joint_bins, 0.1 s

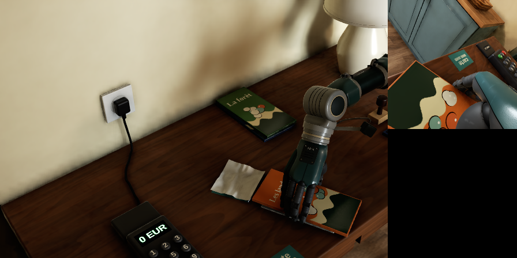R joints 75 64 -77 109 101 -59 -29, 486 -150 924, -2 0 -100, 36 93 0, 96, tips 15 -15 122, 21 106 124, 4 106 125, -13 106 121, -28 99 105. Torso joints 651. Camera 579 653 1758, 15 -77 -62, -99 -15 -6

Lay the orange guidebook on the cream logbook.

128 128 128 129 128 129 128 244 128 128 128 128 128 128 128 128 128 128 128 128 128 128 128 128
